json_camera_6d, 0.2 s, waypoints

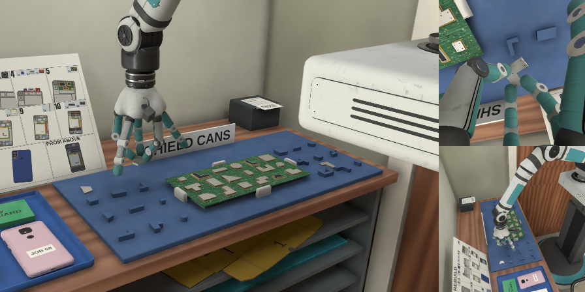R -166 16 1025, -5 93 36, -80 -25 54, 20, tips 0 -15 145, 94 -31 143, 13 14 145, -13 15 146, -100 -33 140. Base. Camera 474, 5 -93 -36
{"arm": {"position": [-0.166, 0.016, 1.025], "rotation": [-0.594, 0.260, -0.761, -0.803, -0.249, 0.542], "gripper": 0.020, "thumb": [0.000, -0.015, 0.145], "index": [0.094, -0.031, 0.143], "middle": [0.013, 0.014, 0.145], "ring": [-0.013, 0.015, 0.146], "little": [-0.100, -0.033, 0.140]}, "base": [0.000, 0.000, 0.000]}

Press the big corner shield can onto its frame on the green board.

{"arm": {"position": [-0.141, 0.016, 1.030], "rotation": [-0.861, 0.143, -0.489, -0.507, -0.330, 0.796], "gripper": 0.004, "thumb": [0.000, -0.013, 0.144], "index": [0.090, -0.030, 0.145], "middle": [0.010, 0.013, 0.144], "ring": [-0.010, 0.012, 0.144], "little": [-0.099, -0.032, 0.140]}, "base": [0.000, 0.000, 0.000]}
